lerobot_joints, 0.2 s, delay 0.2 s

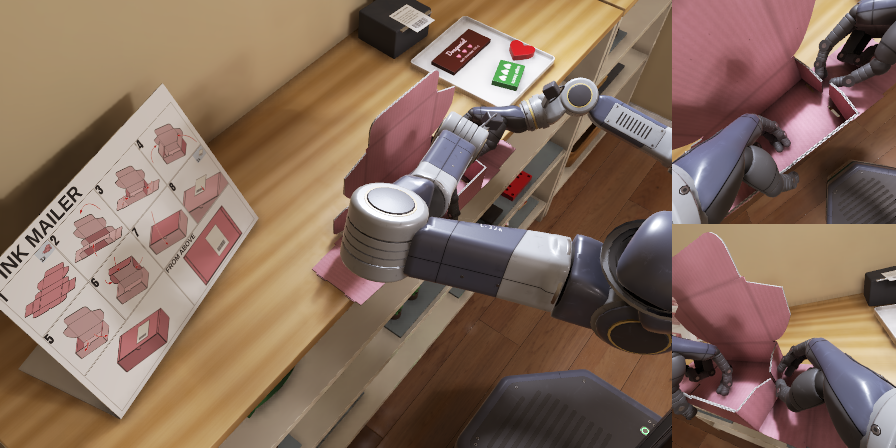R joints 87 25 -89 100 72 -50 12, 483 -120 831, 6 82 -57, 100 -2 7, 11, tips 16 42 119, 23 67 124, 6 68 122, -10 40 62, -21 39 56. L joints 21 93 -109 96 76 -60 74, 440 16 823, -37 -4 -93, -92 15 36, 37, tips 14 -17 124, 23 -70 124, 6 -69 124, -10 -41 64, -21 -39 59. Torso joints 514. Base. Camera 82 767 1816, 38 -48 -79, -77 -63 1
{"right_j1.pos": 86.6, "right_j2.pos": 25.0, "right_j3.pos": -88.9, "right_j4.pos": 99.9, "right_j5.pos": 72.4, "right_j6.pos": -50.3, "right_j7.pos": 11.6, "right_grip.pos": 12, "right_thumb_x.pos": 16.3, "right_thumb_y.pos": 41.6, "right_thumb_z.pos": 119.3, "right_index_x.pos": 22.6, "right_index_y.pos": 67.3, "right_index_z.pos": 123.9, "right_middle_x.pos": 6.2, "right_middle_y.pos": 68.2, "right_middle_z.pos": 122.4, "right_ring_x.pos": -9.6, "right_ring_y.pos": 39.7, "right_ring_z.pos": 61.6, "right_little_x.pos": -20.6, "right_little_y.pos": 39.1, "right_little_z.pos": 55.5, "left_j1.pos": 21.0, "left_j2.pos": 92.9, "left_j3.pos": -109.3, "left_j4.pos": 95.8, "left_j5.pos": 76.4, "left_j6.pos": -60.0, "left_j7.pos": 73.9, "left_grip.pos": 39, "left_thumb_x.pos": 14.4, "left_thumb_y.pos": -17.2, "left_thumb_z.pos": 124.2, "left_index_x.pos": 23.2, "left_index_y.pos": -70.0, "left_index_z.pos": 124.4, "left_middle_x.pos": 6.0, "left_middle_y.pos": -69.5, "left_middle_z.pos": 123.9, "left_ring_x.pos": -9.5, "left_ring_y.pos": -40.8, "left_ring_z.pos": 64.4, "left_little_x.pos": -21.3, "left_little_y.pos": -39.1, "left_little_z.pos": 58.5, "t1.pos": 513.6, "forward.pos": 0.0, "left.pos": 0.0, "turn_left.pos": 0.0}

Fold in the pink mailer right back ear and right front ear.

{"right_j1.pos": 84.4, "right_j2.pos": 23.5, "right_j3.pos": -89.3, "right_j4.pos": 100.8, "right_j5.pos": 68.5, "right_j6.pos": -48.9, "right_j7.pos": 14.6, "right_grip.pos": 41, "right_thumb_x.pos": 15.3, "right_thumb_y.pos": 21.0, "right_thumb_z.pos": 123.7, "right_index_x.pos": 23.5, "right_index_y.pos": 75.6, "right_index_z.pos": 124.8, "right_middle_x.pos": 6.2, "right_middle_y.pos": 75.6, "right_middle_z.pos": 124.4, "right_ring_x.pos": -9.6, "right_ring_y.pos": 39.7, "right_ring_z.pos": 58.6, "right_little_x.pos": -20.6, "right_little_y.pos": 40.1, "right_little_z.pos": 52.6, "left_j1.pos": 20.7, "left_j2.pos": 92.0, "left_j3.pos": -110.1, "left_j4.pos": 95.2, "left_j5.pos": 77.1, "left_j6.pos": -60.1, "left_j7.pos": 73.2, "left_grip.pos": 41, "left_thumb_x.pos": 14.4, "left_thumb_y.pos": -18.6, "left_thumb_z.pos": 124.2, "left_index_x.pos": 23.4, "left_index_y.pos": -73.0, "left_index_z.pos": 125.5, "left_middle_x.pos": 6.2, "left_middle_y.pos": -72.5, "left_middle_z.pos": 125.2, "left_ring_x.pos": -9.6, "left_ring_y.pos": -40.8, "left_ring_z.pos": 64.4, "left_little_x.pos": -21.0, "left_little_y.pos": -39.1, "left_little_z.pos": 58.6, "t1.pos": 513.0, "forward.pos": 0.1, "left.pos": 0.0, "turn_left.pos": 0.0}
